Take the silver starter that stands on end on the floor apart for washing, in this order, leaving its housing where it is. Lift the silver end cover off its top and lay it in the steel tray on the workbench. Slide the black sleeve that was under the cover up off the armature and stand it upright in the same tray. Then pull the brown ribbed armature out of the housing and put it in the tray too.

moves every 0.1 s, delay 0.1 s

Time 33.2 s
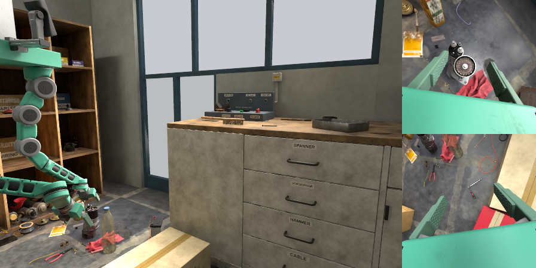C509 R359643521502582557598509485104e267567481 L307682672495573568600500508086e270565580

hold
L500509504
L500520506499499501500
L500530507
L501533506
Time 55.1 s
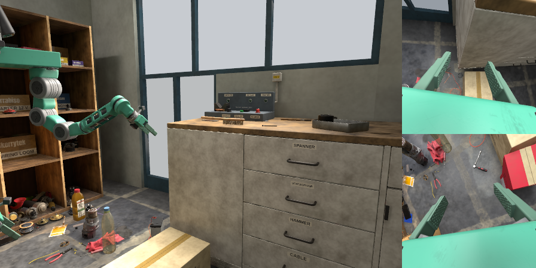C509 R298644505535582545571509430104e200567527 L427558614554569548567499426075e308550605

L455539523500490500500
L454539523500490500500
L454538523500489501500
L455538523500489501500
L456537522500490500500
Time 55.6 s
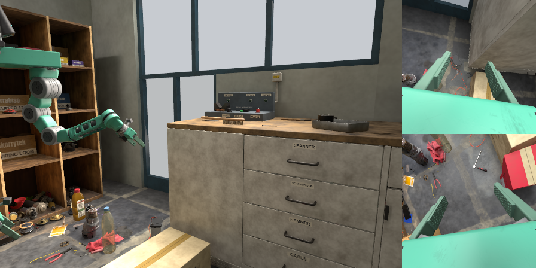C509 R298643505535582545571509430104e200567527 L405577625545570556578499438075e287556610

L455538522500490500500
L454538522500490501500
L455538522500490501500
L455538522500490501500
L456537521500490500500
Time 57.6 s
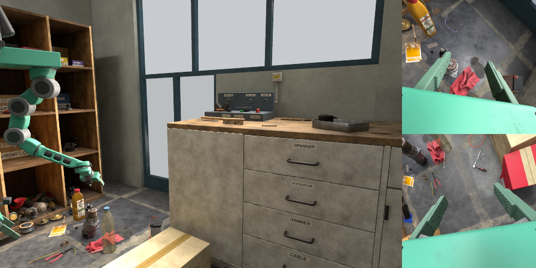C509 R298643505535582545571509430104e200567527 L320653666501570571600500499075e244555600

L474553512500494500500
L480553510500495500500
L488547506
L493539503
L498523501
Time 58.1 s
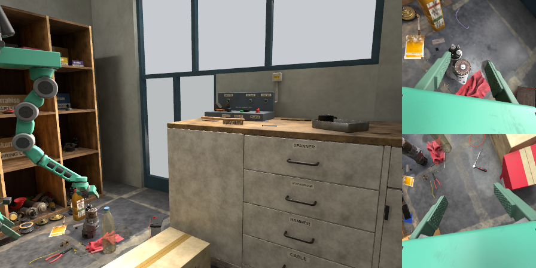C509 R298643505535582545571509430104e200567527 L307678672494570571600500508075e257562596

L499510500
hold
hold
hold
L500509504
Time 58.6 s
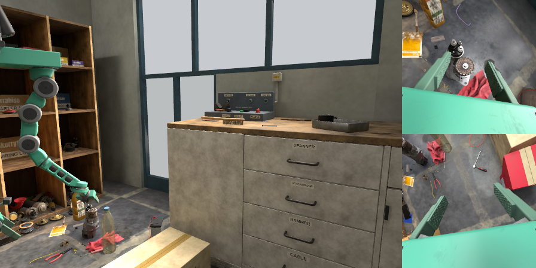C509 R298643505535582545571509430104e200567527 L307684672495571571600500508075e260564598

L499519507499499501500
L500529509
L501533508
L500532504
L499526501
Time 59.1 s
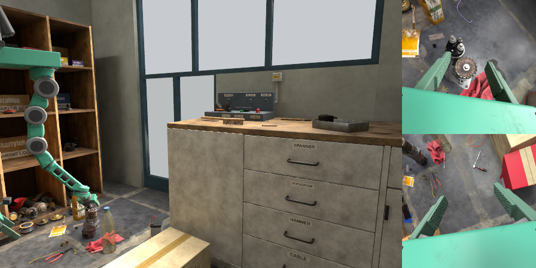C509 R298643505535582545571509430104e200567527 L306694675493571570600501509075e270568602

L499519499
L499513499
L500507500
L500503500
hold
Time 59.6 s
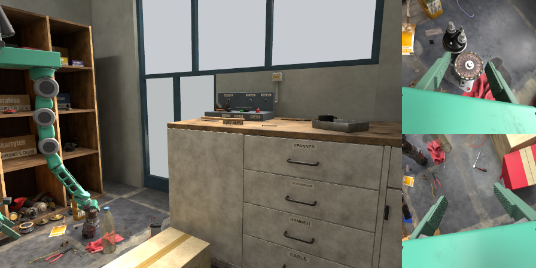C509 R298643505535582545571509430104e200567527 L306702675494571570600500509075e280570609

hold
hold
L500500500500500500469
hold
hold
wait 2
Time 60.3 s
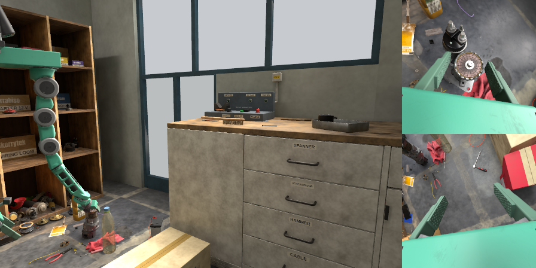C509 R298643505535582545571509430104e200567527 L306703675493571570600501509075e281570609

hold
hold
L500500500
hold
hold
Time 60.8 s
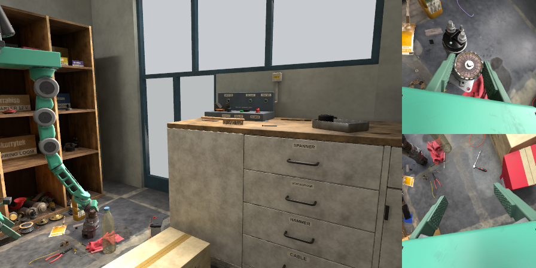C509 R298643505535582545571509430104e200567527 L306703675493571570600500509057e281570609

L500494500
L500484500
L500471500
L500462500
L502452501
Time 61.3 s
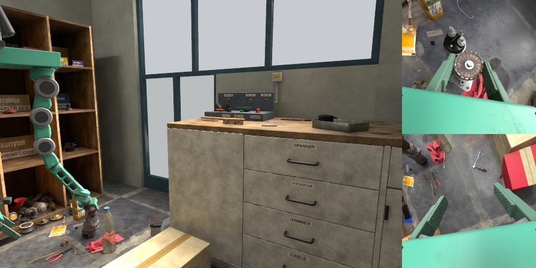C509 R298643505535582545571509430104e200567527 L306698675493571570600501509057e274569604

L506443503501501500500
L510438505
L513437507501502500500
L517439508
L521440510501502500500
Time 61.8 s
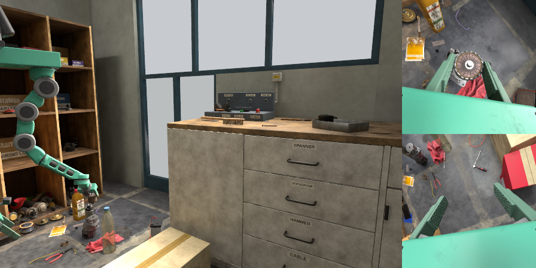C509 R298643505535582545571509430104e200567527 L309671675494572569600501508057e256561592

L525442511500503500500
L529443513500503500500
L532445514500503500500
L535447515501503500500
L536449515500504499500
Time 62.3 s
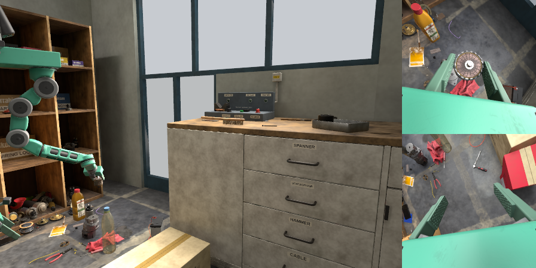C509 R298643505535582545571509430104e200567527 L321644680497572569600501503057e252555591

L537448515500504499500
L536448515500504500500
L536448515500504500500
L536448515500504500500
L536448515500504500500
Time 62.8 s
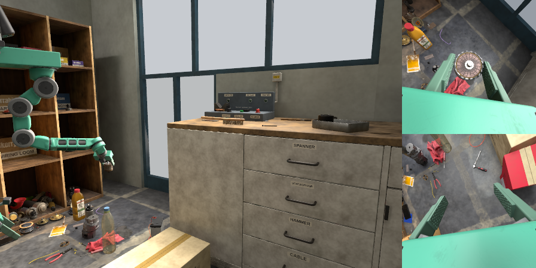C509 R298643505535582545571509430104e200567527 L338619687501573568600501497057e257556595

L536449514500504500500
L537448515500504500500
L536449515499503500500
L537448515499503499500
L536448514500504499500
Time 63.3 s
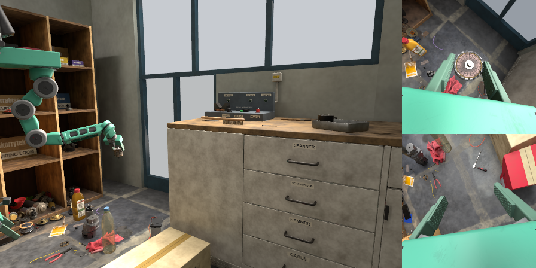C509 R298643505535582545571509430104e200567527 L355595694505574567600501490057e270558604

L536448514500504499500
L535448514500504500500
L536447515500504500500
L537447515500504500500
L537449514500504499500
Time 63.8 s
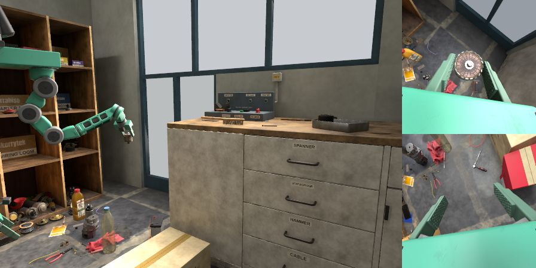C509 R298643505535582545571509430104e200567527 L372570700510574566599501484057e289555614

L536448514500504499500
Re500501500 L535448513500504500500e540473523
L535448514500504500500
L536448514500504500500
L536448514499504499500
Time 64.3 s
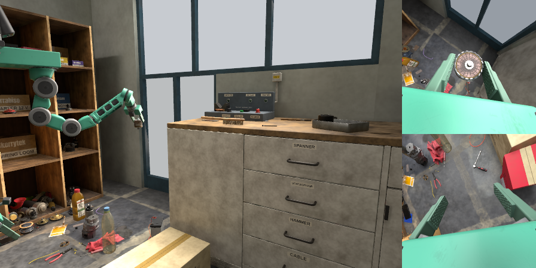C509 R298644505535582545571509430104e200567527 L390546707514575565598501478057e309545626

L536447514499504499500
L535447514500504499500
L536448514500504500500
L536449513500504500500
L536449513500504499500
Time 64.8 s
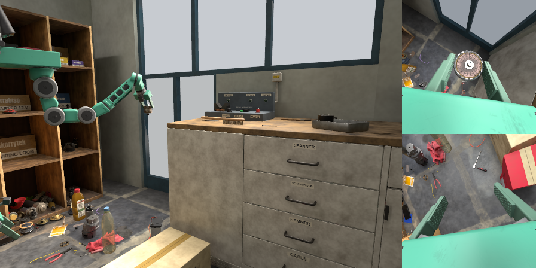C509 R298643505535582545571509430104e200567527 L407522714518576562596500472057e327527636

L531454512500503499500
L524464509500503499500
L515478506
L507490503
hold
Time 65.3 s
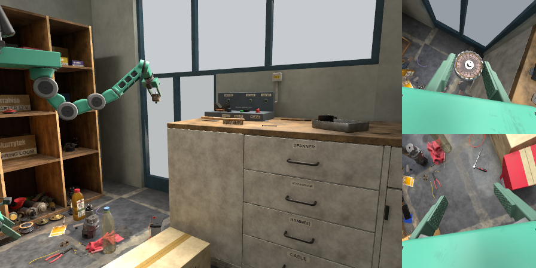C509 R298643505535582545571509430104e200567527 L420503719521577561594500467057e339509642

L500499500
hold
hold
hold
L501498500
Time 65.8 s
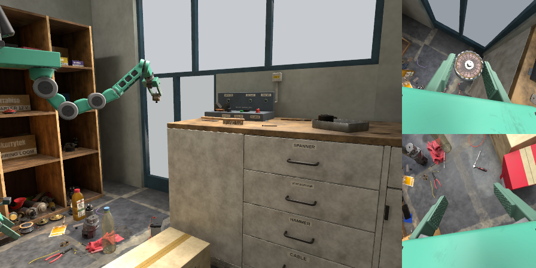C509 R298643505535582545571509430104e200567527 L420502719522576561594500467057e339508643

L502498500
hold
hold
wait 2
B501501499
B503505497
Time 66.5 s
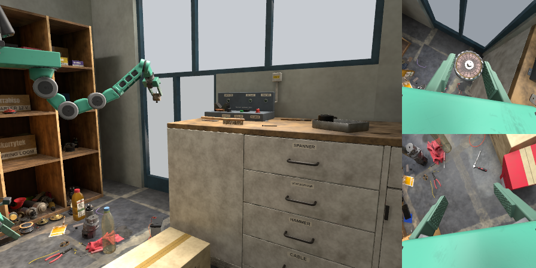C509 R298643505535582545571509430104e200567527 L421502719522576561594500467057e340508643

L501498501 B505510493
L502497501500500500500 B509516489
B512521485
B515526482
B518532478
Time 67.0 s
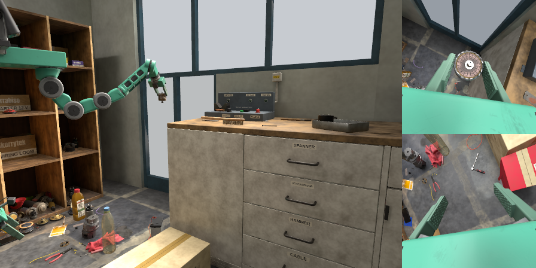C509 R304644505536582544568509427104e206567531 L434502715524577560593500464057e349508642

B521536475
B523540472
B526544470
B528549466
B531552464
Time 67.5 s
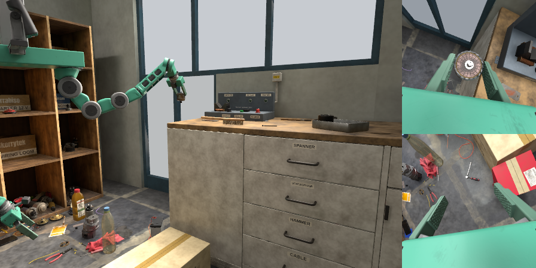C509 R320644506541582540561509421104e224567540 L471503701529577557589500455057e377508638

B532555462
B534558460
B536560457
B537561456
B538563456
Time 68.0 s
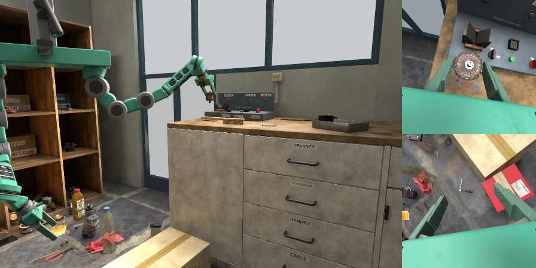C509 R344644504546582534548509413104e253567552 L522502675537577552581500442057e418508626

B538564456
B539565455
B539565454
B539564455
B539564455
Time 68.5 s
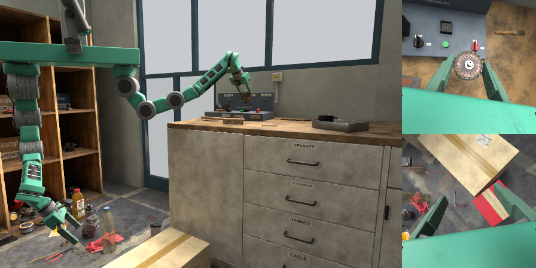C509 R371643497551582526533509406104e289567559 L575502637546577545571500429057e464508606

B538563456
B536561457
B535559458
B534556460
B532554462
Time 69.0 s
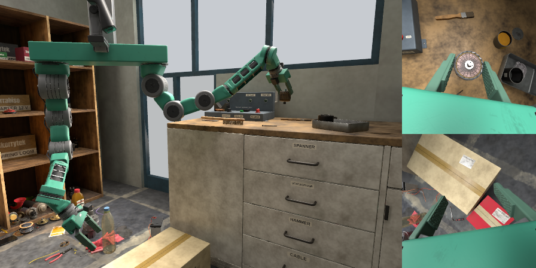C509 R395643487555582517518509402104e324567561 L618502592552577538559500419057e504508578

L500499499 B530550465
B528547467
B525544470
B522539473
B520535476
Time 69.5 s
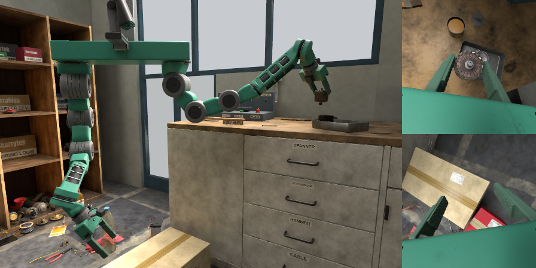C509 R412643475556582510506509401104e352567558 L647502553556577531548500412057e533508553

B517530479
B514525483
B511520486
B508514490
B505509494
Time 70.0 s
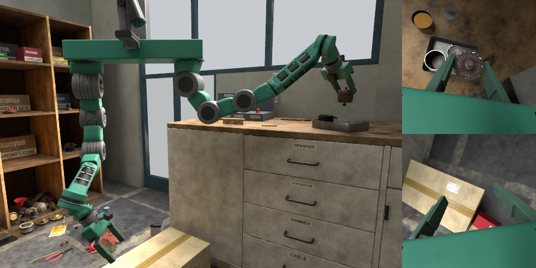C509 R421643469557582507499509400104e368567555 L660502530558577527542500409057e548508536

hold
hold
hold
L501502501498500504500
L504506501496500508500
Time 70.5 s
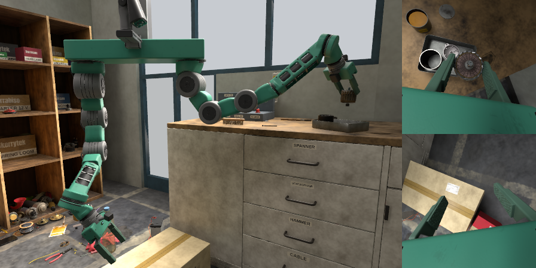C509 R421644469557582506499509400104e370567554 L661503528558577526541500409057e550508534

L506510502494500513500
L507512503493500516500
L506513504492500517500
L506513504492500517500
L505517503492501517500
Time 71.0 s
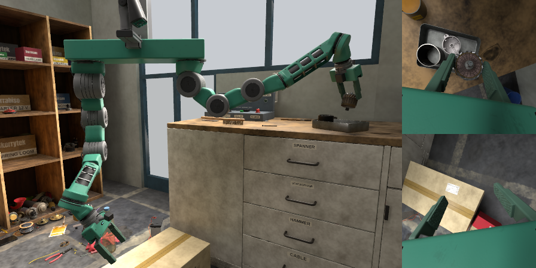C509 R421643468557582506499509400104e370567554 L663509529538591517542500409057e557496536

Re500500501 L505522503492501516500e521473509
L503531502494500511500e514495506
Re500501500 L502538502497500505500e506518503
L500538500
L499530499
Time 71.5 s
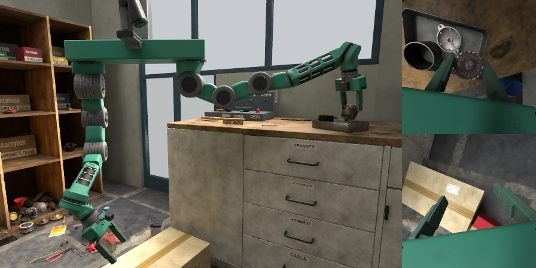C509 R422643468557582506498509400104e370568555 L665524531519598509541500409057e564489540

L500517499500500500500
L502511500
L502504500
hold
hold
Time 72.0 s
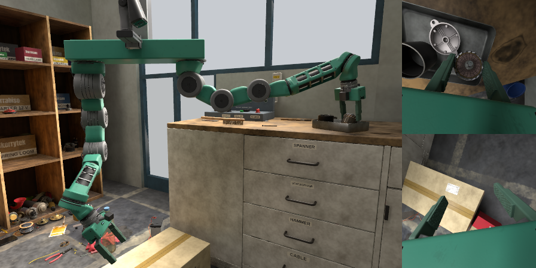C509 R422643468557582506499509400104e370568555 L665532531519598509541500409057e563497540

L500501500500500500511
hold
hold
hold
hold
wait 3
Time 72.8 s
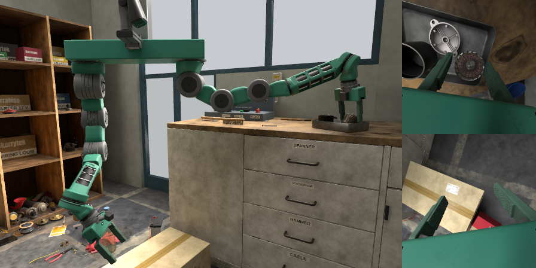C509 R422644468557582506499509400104e370568555 L665532531519598509541500409068e563497540

L500498500
L500488500
L500474500
L499461499501500498500
L498455499503500495500
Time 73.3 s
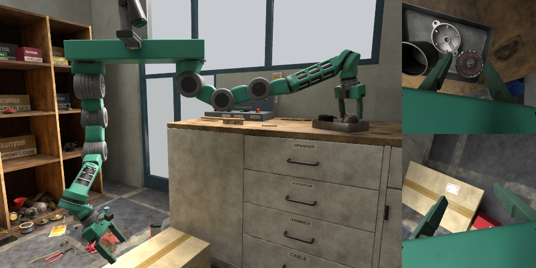C509 R421643468557582506499509400104e370568555 L665528530519598508541500409068e564494540

L495459497505500490500
L493466496507500486500
L491473496508500483500
L490473496508500482500
L491472496508500482500
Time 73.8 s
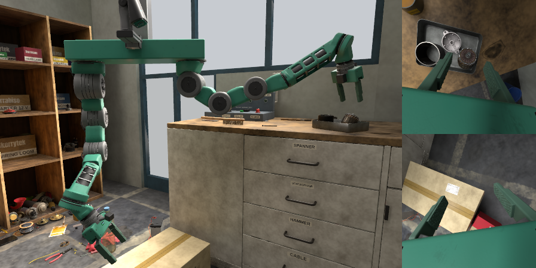C509 R422644468557582506498509400104e370568555 L663509529536592516541500409068e559496537

L492474496508500484500
L494479497506499488500
L495485498505499491500
hold
L499498500
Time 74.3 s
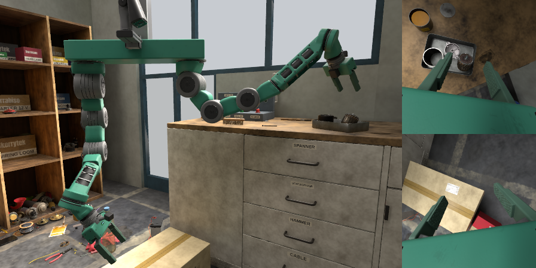C509 R422643468557582506499509400104e370568555 L659498528557578526541500409068e551507533

hold
hold
hold
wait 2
L499501500
hold
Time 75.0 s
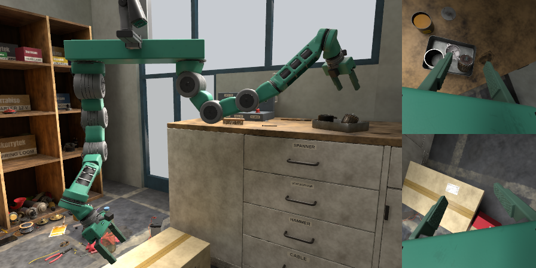C509 R422643468557582506499509400104e370568555 L659498528558577527541500409068e551507533

hold
hold
hold
hold
hold
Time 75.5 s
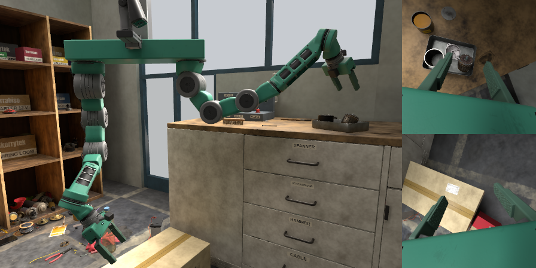C509 R422643468557582506499509400104e370568555 L658498528558577527541500409068e551508533

hold
hold
hold
hold
hold
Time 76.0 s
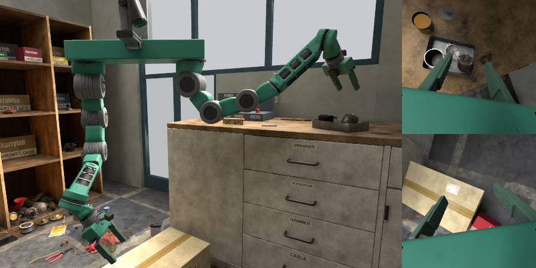C509 R422643468557582506499509400104e370568555 L658498528558577527541500409068e551507533

done
